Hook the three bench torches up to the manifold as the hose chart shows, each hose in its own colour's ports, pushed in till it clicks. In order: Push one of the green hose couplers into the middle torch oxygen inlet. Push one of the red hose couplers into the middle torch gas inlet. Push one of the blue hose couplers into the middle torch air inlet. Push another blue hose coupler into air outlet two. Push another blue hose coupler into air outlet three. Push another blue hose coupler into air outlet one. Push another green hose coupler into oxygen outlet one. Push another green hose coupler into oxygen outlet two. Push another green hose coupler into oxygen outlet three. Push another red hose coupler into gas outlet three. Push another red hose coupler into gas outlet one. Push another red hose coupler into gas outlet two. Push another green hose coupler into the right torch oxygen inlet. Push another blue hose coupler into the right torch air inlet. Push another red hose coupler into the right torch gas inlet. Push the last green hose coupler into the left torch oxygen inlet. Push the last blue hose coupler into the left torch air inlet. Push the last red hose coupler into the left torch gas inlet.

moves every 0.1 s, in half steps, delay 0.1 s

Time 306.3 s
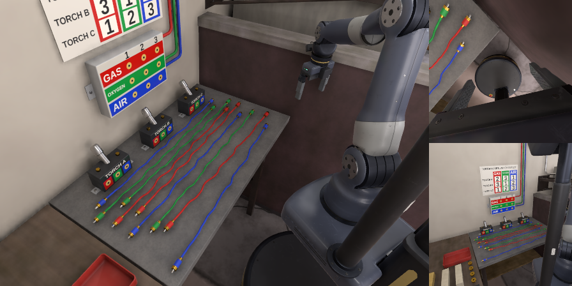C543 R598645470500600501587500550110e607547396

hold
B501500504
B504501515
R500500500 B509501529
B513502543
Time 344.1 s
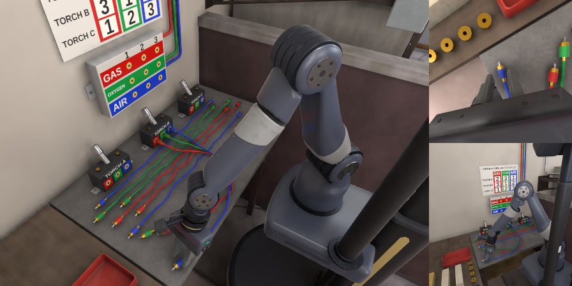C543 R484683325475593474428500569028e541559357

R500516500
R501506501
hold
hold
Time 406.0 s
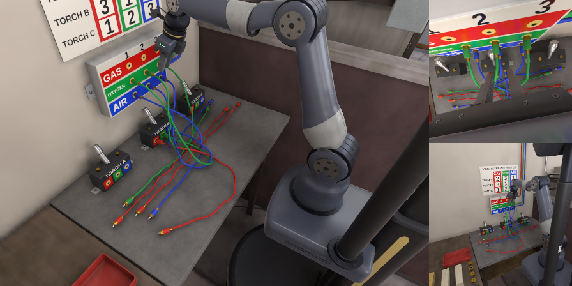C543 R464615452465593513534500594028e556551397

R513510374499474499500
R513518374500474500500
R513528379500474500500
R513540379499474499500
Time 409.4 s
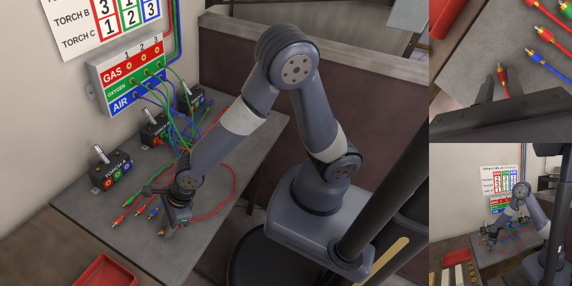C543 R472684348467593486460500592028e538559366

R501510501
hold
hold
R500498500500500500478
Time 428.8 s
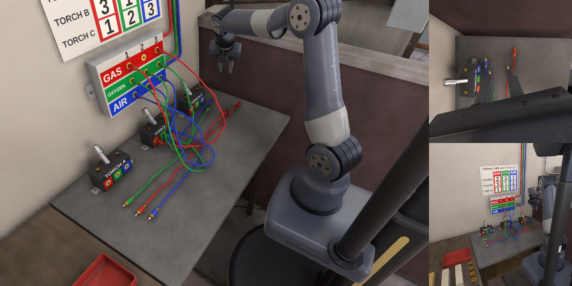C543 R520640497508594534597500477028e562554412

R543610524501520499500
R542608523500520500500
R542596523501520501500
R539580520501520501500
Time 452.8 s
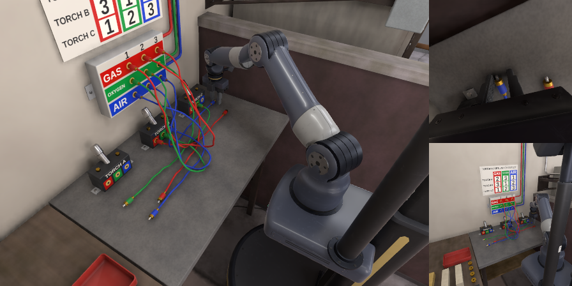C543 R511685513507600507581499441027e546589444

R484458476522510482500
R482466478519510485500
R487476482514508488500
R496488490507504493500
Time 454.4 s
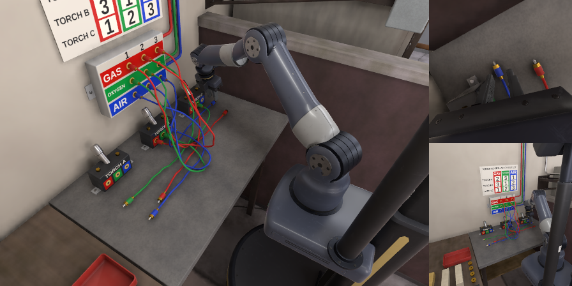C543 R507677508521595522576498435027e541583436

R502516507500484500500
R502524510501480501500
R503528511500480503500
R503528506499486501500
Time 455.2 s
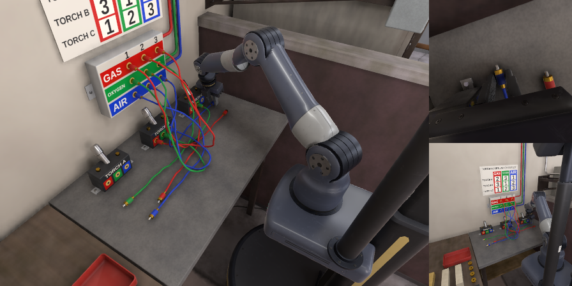C543 R507686511516596524585499448022e541586439

hold
R501500499500500500478
hold
hold
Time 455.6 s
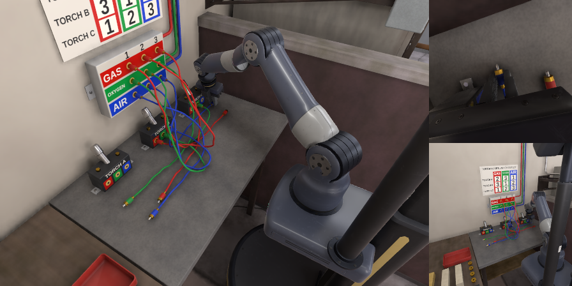C543 R507686511516596525585499448015e541586439

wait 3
R506478494500494500500
R508454488500488500500
R508434486500476500500
R507428487500464500500
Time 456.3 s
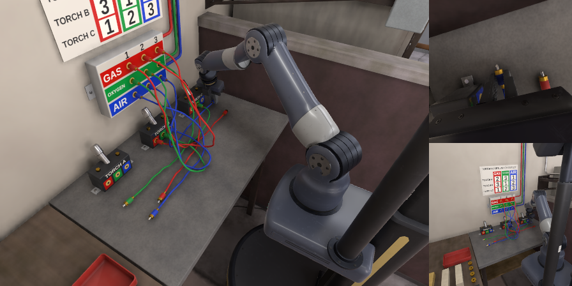C543 R508680509515596526589499454015e544579435

R505432491499454501500
R503444494497448500500
R501448499497444500500
R501448499499442501500
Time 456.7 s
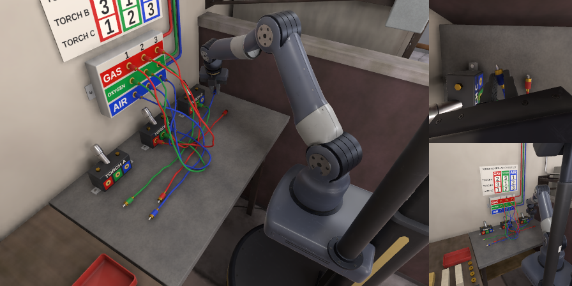C543 R509667508505596529599499489015e550570430

R503450497499442501500
R503452497500444500500
R500454497500444500500
R500462497499442501500
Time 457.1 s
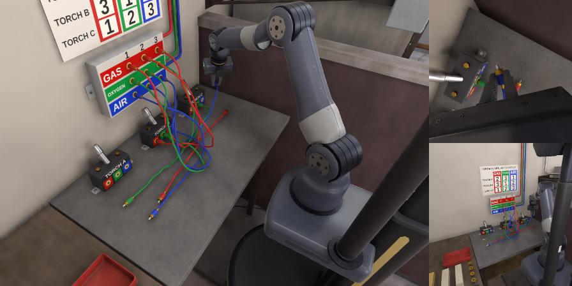C543 R509656507492596528595499532015e556564426

R501492496499442501500
R500528492500442500500
R500570489501444501500
R497596489500450503500
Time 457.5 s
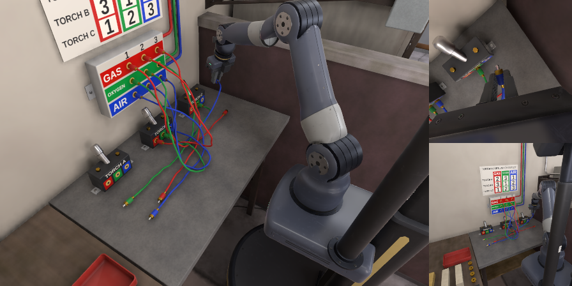C543 R509656506482596522576499565015e558564427

R487598490500462503500
R479584493501474501500
R476560494500484500500
R479538496
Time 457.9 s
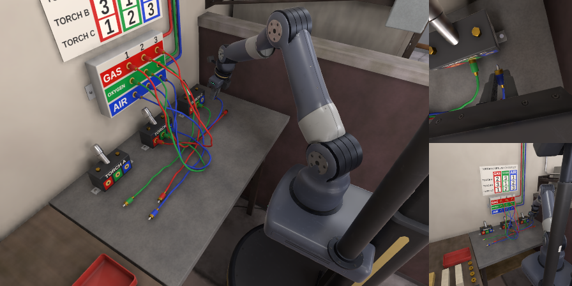C543 R506676504475595516553500585015e554572435

R487518499500498500500
hold
hold
hold
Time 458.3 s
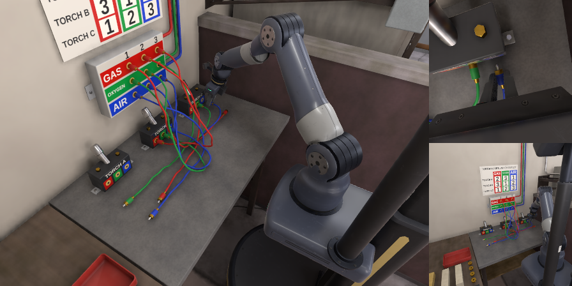C543 R502682504474595515551500586015e552576437

R494498503
R487496507
R486496509
R487496507
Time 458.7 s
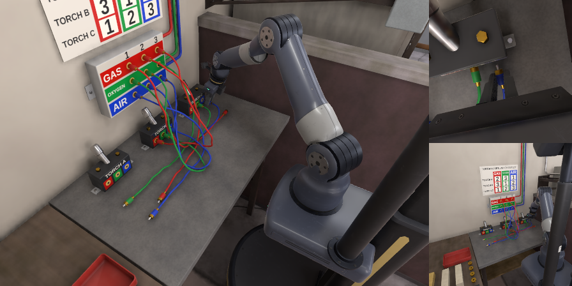C543 R500681506474595515551500586015e551577438

R487498507
R485500507
R483500509
R480500512
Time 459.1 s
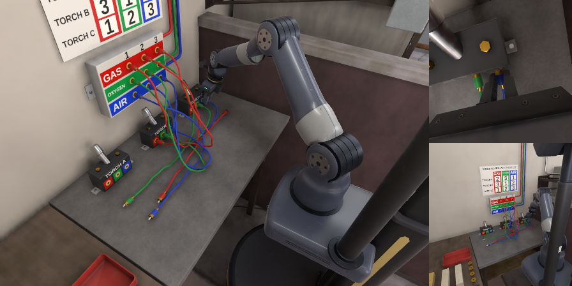C543 R498681507475596514551501586015e549579439

R482500510503498503500
hold
R494500503503500503500
R500500500
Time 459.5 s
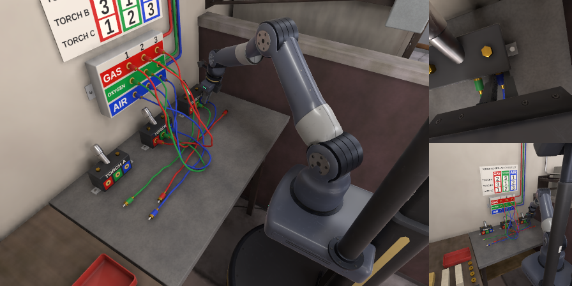C543 R497681507475596514551500586015e549579439

R504500498
R507500496
hold
hold
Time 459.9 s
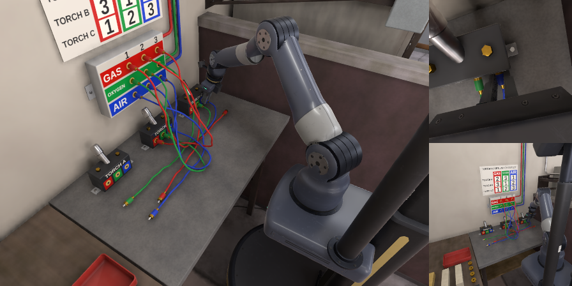C543 R497681507474595516550500586015e549579438

R501498499500500500500
hold
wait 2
R504498498500500500513
hold
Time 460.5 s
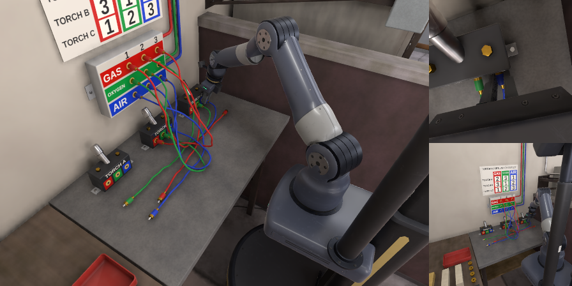C543 R497681507474595516551500586016e550579438

hold
hold
R501496499
R507480496
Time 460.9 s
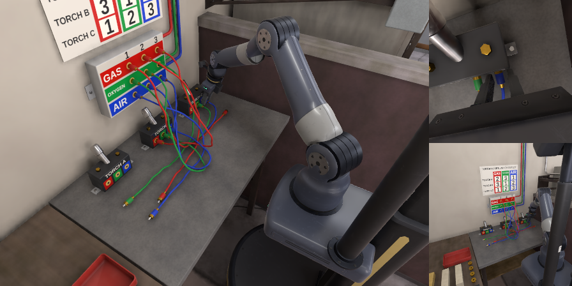C543 R498681507474595516551500586028e550579438

R515462490499502499500
R528454482500514497500
R538458475500528497500
R543472469497542497500
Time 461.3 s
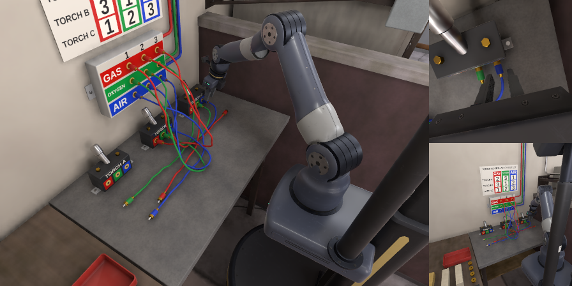C543 R503673504477596518560499580028e553571433

R547488468496552496500
R547496468496554496500
R547496468496556496500
R540496472496556496500
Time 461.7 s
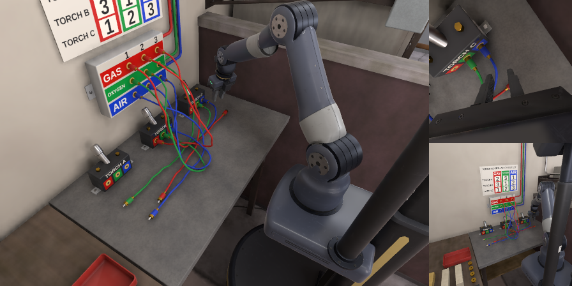C543 R513671497487597522587500550028e556564427

R533496477496556496503
R526496481496556499500
R519496485496556499500
R511498491496556499500
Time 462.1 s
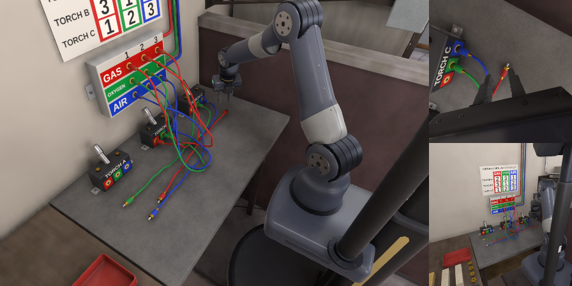C543 R519671493497597522599500514031e557563424

R501498496494556500504
R494498500494558500500
R489498503494556500500
R486498506496556502500
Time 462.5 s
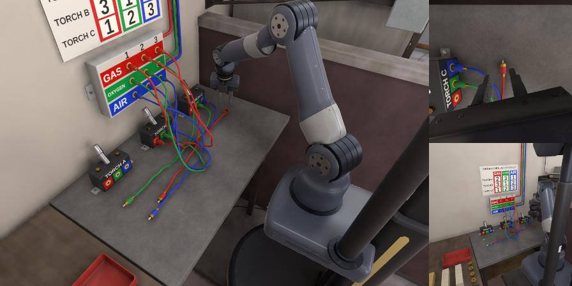C543 R518670493507598516594499467035e554565426

R485498507497556503503
R492506500497550503500
R501516493497544503500
R511524488499534501500
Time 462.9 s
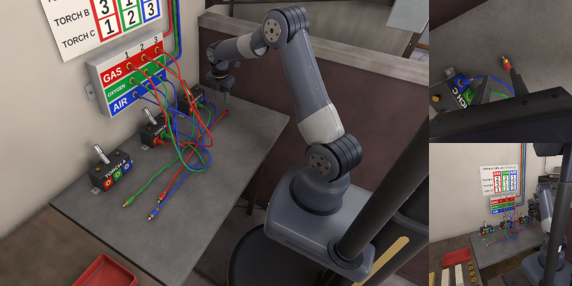C543 R516671493510599511577499436038e551568428

R518526487500522500500
R514518488500512500500
R508508494
hold
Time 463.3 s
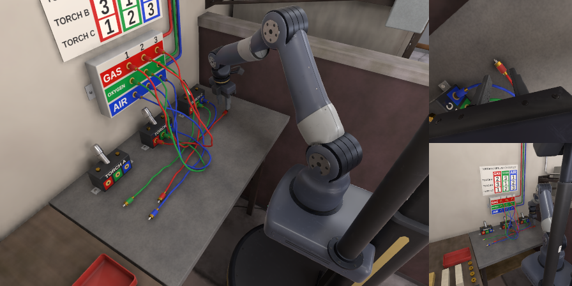C543 R519676491511599509567499425038e551569430

R501498499
hold
hold
R500498500
hold
R500498500
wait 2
R506522503500506500500
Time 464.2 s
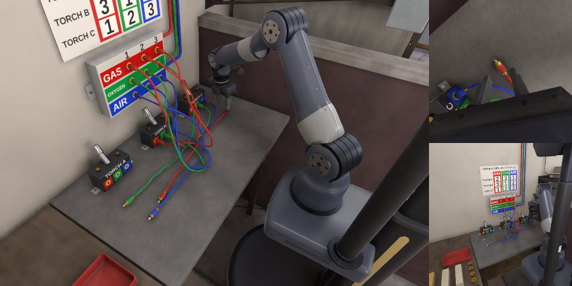C543 R518676491511599509567499426038e551569430

R510544504501512501500
R509548503501510501500
R506538500500506500495
R503524500
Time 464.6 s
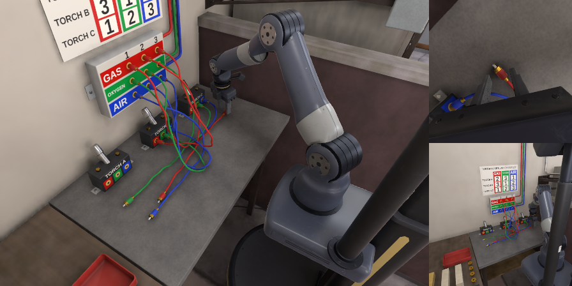C543 R520685492511599508562500421038e549574433

R503510500
R501502499
hold
hold
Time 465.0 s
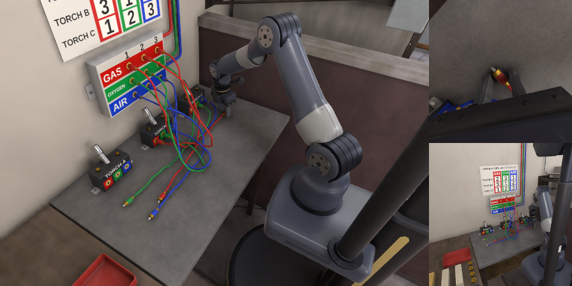C543 R520687492511599508561500421033e549574434

R501500499500500500467
hold
hold
hold
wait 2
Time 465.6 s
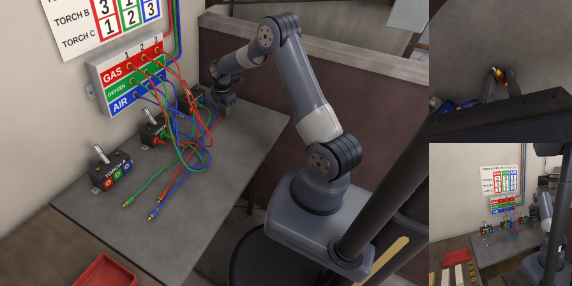C543 R520687492511599508561500421016e549574434

hold
hold
hold
hold
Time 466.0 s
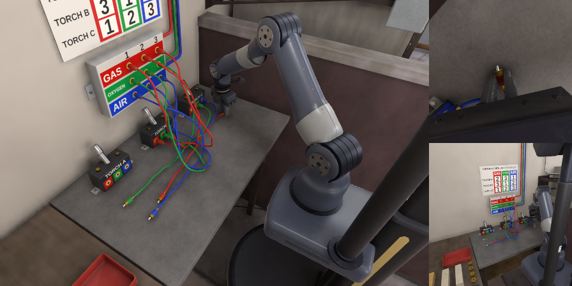C543 R520687492511599508561500421015e549574434

R500478497500494500500
R496454496500486500500
R490436496500474500500
R487432496500462500500
